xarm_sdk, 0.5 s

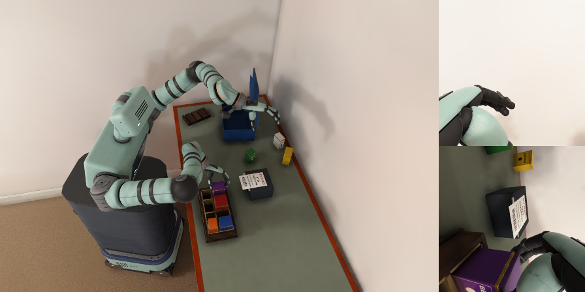R 494 -24 867, 20 -57 -80, 94 34 -1, 47, tips 13 9 105, 19 69 105, 5 69 105. L 660 40 1208, 47 -17 -87, -88 -11 -45, 75, tips 13 4 105, 20 -83 106, 6 -82 105. Base. Camera 609 -734 1956, -10 65 -75, 99 15 0
right.set_servo_cartesian([494.2, -23.8, 867.4, -179.4, 37.0, 110.0])
right.set_gripper_position(495)
right.move_thumb(12.8, 9.3, 104.7)
right.move_index(19.3, 68.8, 105.5)
right.move_middle(5.5, 68.9, 105.3)
left.set_servo_cartesian([659.6, 40.3, 1207.8, -152.4, -11.4, -89.0])
left.set_gripper_position(787)
left.move_thumb(12.7, 4.4, 104.7)
left.move_index(20.2, -83.1, 105.7)
left.move_middle(5.8, -82.5, 105.5)
base.move(0.0, 0.0, 0.0)

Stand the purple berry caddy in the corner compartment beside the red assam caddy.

right.set_servo_cartesian([496.1, -23.1, 841.6, -180.2, 37.8, 109.5])
right.set_gripper_position(336)
right.move_thumb(13.3, 33.0, 100.6)
right.move_index(19.3, 57.8, 104.5)
right.move_middle(5.2, 57.7, 103.1)
left.set_servo_cartesian([659.9, 40.4, 1207.5, -152.4, -11.4, -89.0])
left.set_gripper_position(782)
left.move_thumb(12.8, 3.7, 104.6)
left.move_index(20.2, -82.4, 105.7)
left.move_middle(5.7, -82.7, 105.4)
base.move(-0.1, -0.1, 0.0)
